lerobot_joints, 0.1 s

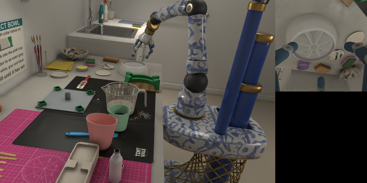R joints 72 14 17 99 9 48 -65, 369 -410 156, 34 -18 -92, 94 8 33, 104, tips 0 -60 147, 52 30 146, -52 30 146. Torso joints 379. Base. Camera 294 1059 549, 3 -91 -41, -99 -8 10
{"j1.pos": 72.4, "j2.pos": 14.2, "j3.pos": 16.6, "j4.pos": 98.7, "j5.pos": 8.8, "j6.pos": 48.1, "j7.pos": -64.7, "grip.pos": 73, "thumb_x.pos": 0.0, "thumb_y.pos": -60.0, "thumb_z.pos": 146.6, "index_x.pos": 51.9, "index_y.pos": 29.7, "index_z.pos": 146.3, "middle_x.pos": -51.9, "middle_y.pos": 29.8, "middle_z.pos": 146.3, "t1.pos": 379.3, "forward.pos": 0.0, "left.pos": 0.0, "turn_left.pos": 0.0}

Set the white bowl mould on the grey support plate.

{"j1.pos": 71.8, "j2.pos": 24.2, "j3.pos": 19.3, "j4.pos": 84.6, "j5.pos": -0.2, "j6.pos": 60.1, "j7.pos": -72.7, "grip.pos": 73, "thumb_x.pos": 0.0, "thumb_y.pos": -59.9, "thumb_z.pos": 146.6, "index_x.pos": 51.5, "index_y.pos": 30.0, "index_z.pos": 146.1, "middle_x.pos": -51.5, "middle_y.pos": 30.0, "middle_z.pos": 146.1, "t1.pos": 379.9, "forward.pos": -0.1, "left.pos": -0.1, "turn_left.pos": 0.0}
